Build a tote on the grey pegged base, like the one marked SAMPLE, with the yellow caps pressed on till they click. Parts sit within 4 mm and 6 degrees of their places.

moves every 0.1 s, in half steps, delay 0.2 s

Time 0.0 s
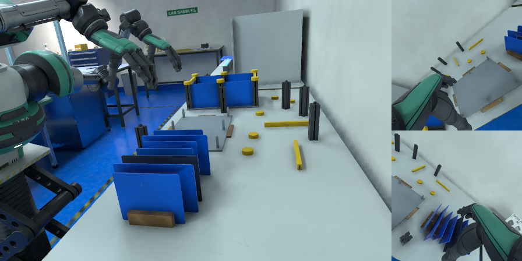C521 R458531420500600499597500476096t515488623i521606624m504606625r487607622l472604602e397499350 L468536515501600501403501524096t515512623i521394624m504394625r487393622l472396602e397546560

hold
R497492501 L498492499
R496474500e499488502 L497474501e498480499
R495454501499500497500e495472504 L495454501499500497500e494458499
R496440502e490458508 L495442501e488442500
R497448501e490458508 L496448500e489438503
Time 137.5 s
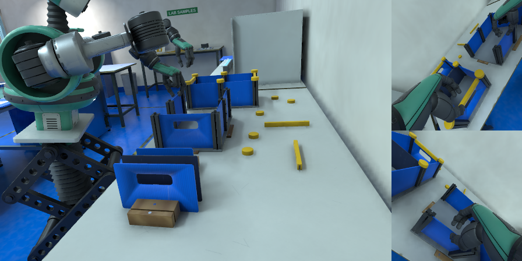C521 R477558523509600496598491483015t515532624i524562626m506562625r490540565l478540558e469497445 L487545607501600498420501560026t515474624i523433626m506433625r490460566l479461559e388508612

R541478380500460500500e497492330
R543492365500454500500e477510305
R537502357499450502500e448524294
R529500354500450500500e416538294
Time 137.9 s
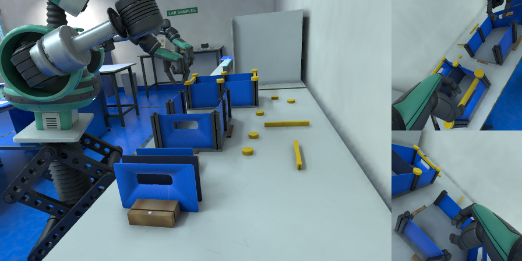C521 R484548505510600499599490506018t515531624i524563626m507563625r490540566l479539559e467492414 L487545607501600498420501560026t515474624i523433626m506433625r490460566l479461559e388508612

R521500352500450500500e385554307
R514500352500450500500e361560331
R506502350499450502500
R501500351499448502500
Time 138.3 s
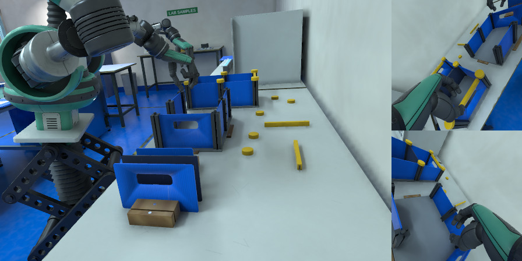C521 R490548475509600502591491540018t515531624i524563626m507563625r490540566l479539559e446502375 L487545607501600498420501560026t515474624i523433626m506433625r490460566l479461559e388508612

R491502352499448502500
R483504353500448500500
R474508354500448500500e373546478
R466510354499448502500e398542490
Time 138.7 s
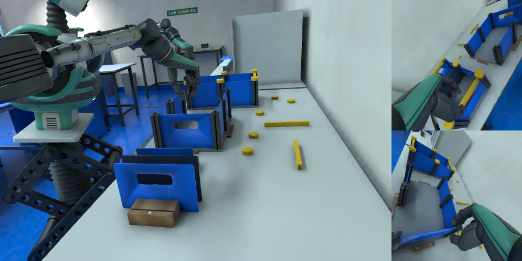C521 R489549446507600505571491570018t515531624i524563626m507563625r490540566l479539559e414514358 L487545607501600498420501560026t515474624i523433626m506433625r490460566l479461559e388508612

R459512359498450503500e419540498
R453514365498450503500
R453524383499456502500
R459534408499466502500
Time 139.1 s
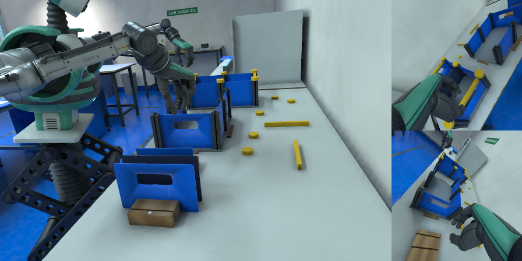C521 R482551417505600508543491590018t515531624i524563626m507563625r490540566l479539559e396522357 L487545607501600498420501560026t515474624i523433626m506433625r490460566l479461559e388508612

R476540443498478503500
R490536473
R498524492
R498510499
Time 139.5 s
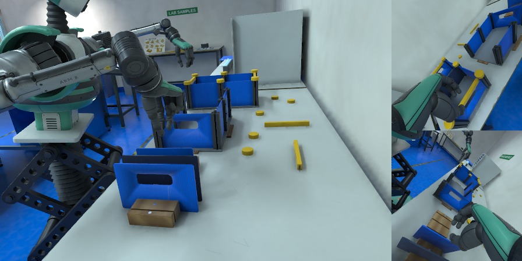C521 R476558401503600509523490597018t515531624i524563626m507563625r490540566l479539559e391523357 L486545607501600498420501560026t515474624i523433626m506433625r490460566l479461559e388508612

hold
hold
hold
R498508499497500501500t500501500i499498500m500499500
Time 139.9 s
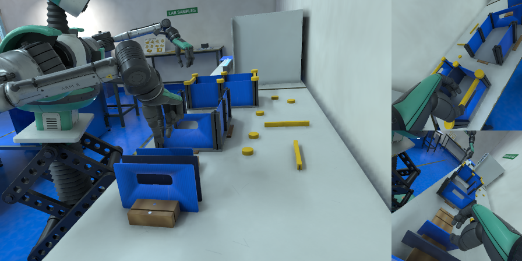C521 R475560400502600508523491597018t515531624i524563626m507563625r490540566l479539559e391523357 L487545607501600499420501560026t515474624i523433626m506433625r490460566l479461559e388508612

R496520500t501506499i499496499m499497499r500500499l500500499
R496534500498498503500t500502500i499498500m500499500r499500500l500501500
R496542500t500500501l500500501
R498540499499500502500i500501500r500500501l500500501
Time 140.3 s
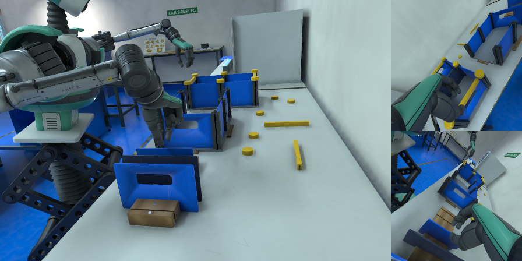C521 R475564400501600507523493597012t515534624i523560625m506561625r490540565l479539559e390523357 L487545607501600498420501560026t515474624i523433626m506433625r490460566l479461559e388508612

R498532499t500499500e496510502
R500518500e497508501
R499506502
hold
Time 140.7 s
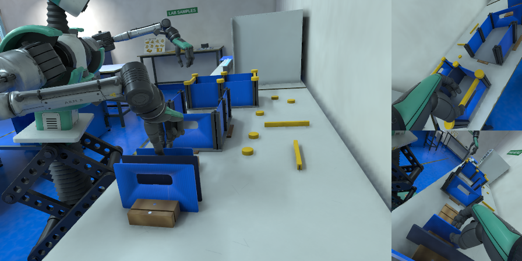C521 R474571400500600506523494597015t515532624i523561625m507562625r490540566l479539560e390524358 L487545607501600499420501560026t515474624i523433626m506433625r490460566l479461559e388508612

hold
Rt500502500i500498500m500497500
Rt500504500i500496500m500495500
Rt500504500i500496500
Rt500504500i500495500m500495500
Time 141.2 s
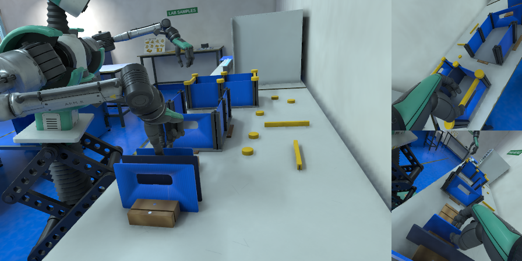C521 R474571400500600506523494597013t515533624i523561625m507561625r490540566l479539560e390524358 L487545607501600499420501560026t515474624i523433626m506433625r490460566l479461559e388508612

Rt500504500i500495500m500495500
Rt500504500i500495500m500495500
Rt500504500i500495500m500495500
Rt500502499i500499499m499499499
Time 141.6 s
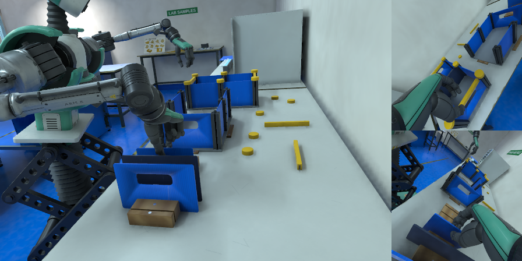C521 R474571400500600506523494597002t515538624i523555626m507554625r490540566l479539560e390524358 L487545607501600499420501560026t515474624i523433626m506433625r490460566l479461559e388508612

Rt501506497i499498498m499498498r500500498l500500498
Rt501509496i499498498m499497497r500500497l501500497
R500498500t501508497
R500490500i500497499r500500497l501501497
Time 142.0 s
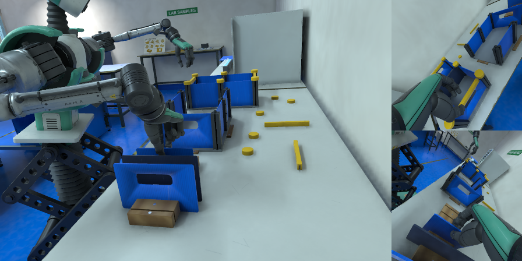C521 R474571400500600506523494597000t515539624i523553625m506553625r490540565l478539559e390524358 L487545607501600498420501560026t515474624i523433626m506433625r490460566l479461559e388508612

R500478500r500500497
R500454500l501500498
R500432500r500500497l500500498
R500402500
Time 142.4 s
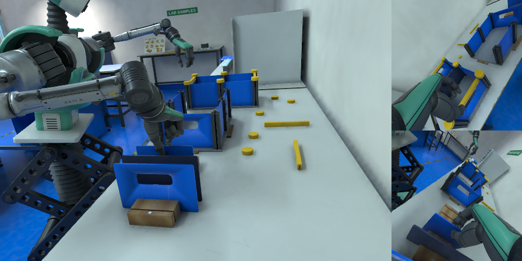C521 R474568400500600506523494597000t515539623i524554625m506553625r490540562l479540556e390523358 L487545607501600499420501560026t515474624i523433626m506433625r490460566l479461559e388508612

R500380500i499496499m500496499r500500497l500500498
R505368503e540490496
R515370509500504500500r500501498l500501498
R546398525500512500500
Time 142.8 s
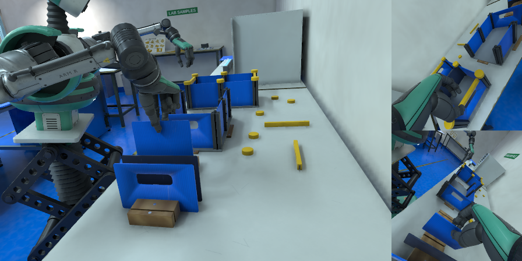C521 R474547400501600506523494597000t515539623i524553625m506553625r490540559l479540553e394522357 L487545607501600499420501560026t515474624i523433626m506433625r490460566l479461559e388508612

R575432545500520500500
R604462564498528499500r499501499l500501499
R617478577498536499500
R620486588499542497500
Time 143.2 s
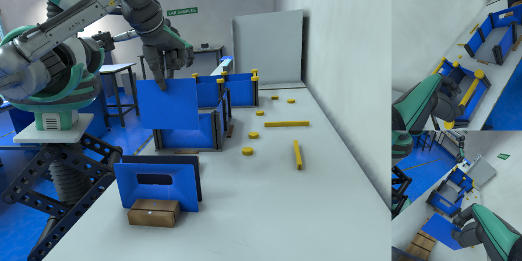C521 R485528407502600506532494594000t515539624i524553625m506553625r491541557l478541552e410514357 L486545607501600499420501560026t515474624i523433626m506433625r490460566l479461559e388508612

R615488597499546497500t500507498r500502499
R601490607498552496500e589456539
R585492619498558496500e583452545
R555494631497564493500e573450549
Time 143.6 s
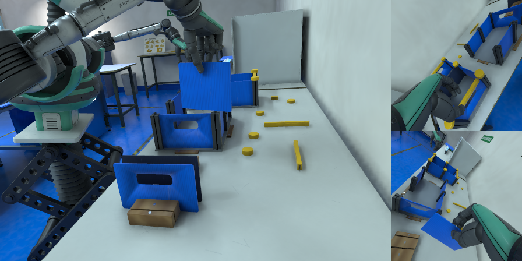C521 R509525425503600504558495581000t515539624i524553625m506553625r490542556l478542551e430506363 L487545607501600499420501560026t515474624i523433626m506433625r490460566l479461559e388508612

R520500638496570495500e572446559
R477498635496572495500
R439498625496568495500
R406498609498562496500
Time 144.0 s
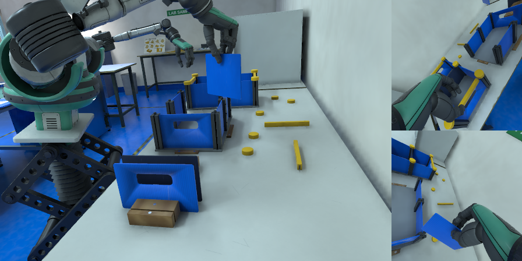C521 R517524451505600499588496547000t515539624i524553625m506553625r490543556l478542551e444495375 L487545607500600499420501560026t515474624i523433626m506433625r490460566l479461559e388509612

R389498596497556498500e539432579
R376498582497548501500e530430586
R371500572497544501500e523432591
R368504561499538502500e514438593
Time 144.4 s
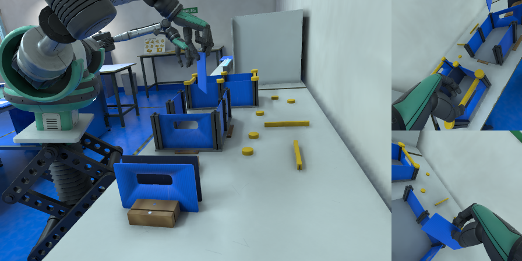C521 R498523472507600494600494507000t515539624i524553625m506553625r490543556l478542551e452482391 L487545607501600499420501560026t515474624i523433626m506433625r490460566l479461559e388508612

R375510553499534502500e500436593
R403528537498524503500e490444578
R436548522498516503500e496468558
R469550509
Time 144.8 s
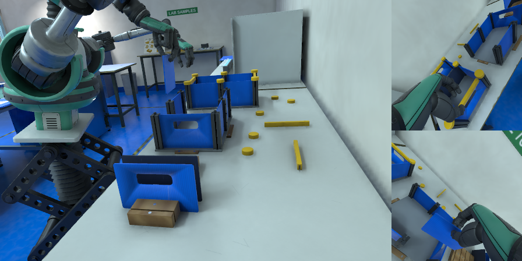C521 R472525484506599492598493482000t515539624i524553625m506553625r490543556l478542551e453469409 L487545607500600499420501560026t515474624i523433626m506433625r490460566l479461559e388508612

R489542503
R500524500
hold
hold
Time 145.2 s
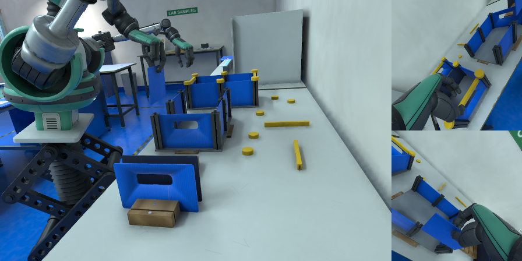C521 R466534486504599490597494478000t515539624i524553625m506553625r490543556l478542551e454469414 L487545607501600499420501560026t515474624i523433626m506433625r490460566l479461559e388508612

hold
hold
hold
R503500502496500495500
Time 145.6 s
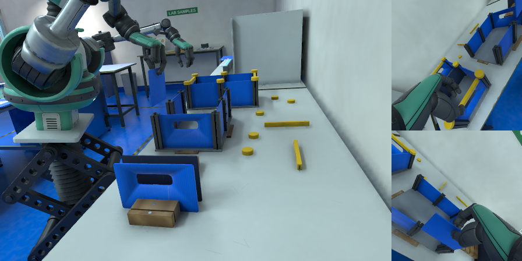C521 R466534486504599491597494478000t515539624i524553625m506553625r490543556l478542551e454469414 L487545607501600498420501560026t515474624i523433626m506433625r490460566l479461559e388508612

R507502504493498491500
R504502505495498492500
hold
R501500498
R501500498
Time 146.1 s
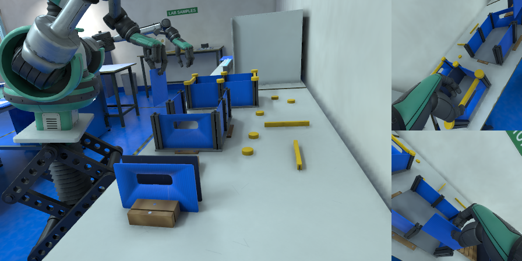C521 R467534487508599488597490479000t515539624i524553625m506553625r490543556l478542551e454468416 L487545607501600498420501560026t515474624i523433626m506433625r490460566l479461559e388508612

hold
hold
R500502500
R500504500
R500506500
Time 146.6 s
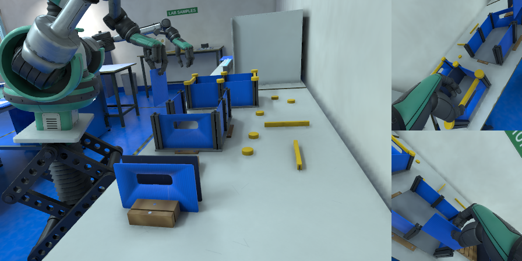C521 R468535487508599488597489479000t515539624i524553625m506553625r490543556l478542551e454468416 L487545607501600498420501560026t515474624i523433626m506433625r490460566l479461559e388508612

R500506500
R498508499
R498510499
R500510500
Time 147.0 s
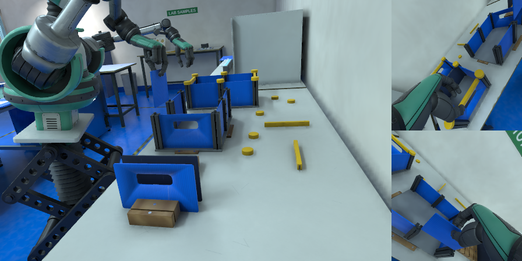C521 R468536487508599488597490479000t515539624i524553625m506553625r490543556l478542551e455468417 L487545607501600498420501560026t515474624i523433626m506433625r490460566l479461559e388508612

R500510500
R500510500
R500510500
R501508503
